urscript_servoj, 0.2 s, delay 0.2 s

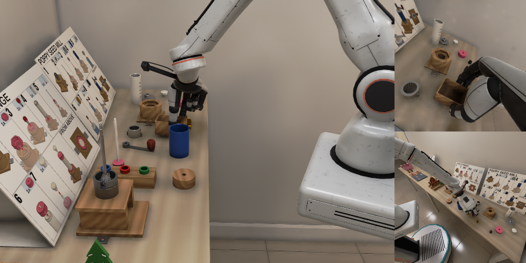R joints 3 28 115 -78 42 122, 634 -139 48, 16 4 -99, 24 -97 0, 53, tips 21 27 177, 33 101 178, 9 101 178, -14 58 83, -31 58 75. Torso joints 521. Base. Camera 105 914 606, 35 -82 -45, -91 -40 2
servoj([0.0504, 0.4861, 2.0086, -1.3545, 0.7301, 2.1245])
rq_move(157)
set_thumb([0.021, 0.027, 0.177])
set_index([0.033, 0.101, 0.178])
set_middle([0.009, 0.101, 0.178])
set_ring([-0.014, 0.058, 0.083])
set_little([-0.031, 0.058, 0.075])
set_torso([0.521])
set_base([0.000, 0.000, 0.0000])

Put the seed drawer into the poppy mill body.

servoj([0.0140, 0.2971, 2.0400, -1.2122, 0.8186, 1.8889])
rq_move(184)
set_thumb([0.023, 0.047, 0.173])
set_index([0.033, 0.092, 0.177])
set_middle([0.008, 0.092, 0.176])
set_ring([-0.014, 0.060, 0.081])
set_little([-0.031, 0.059, 0.072])
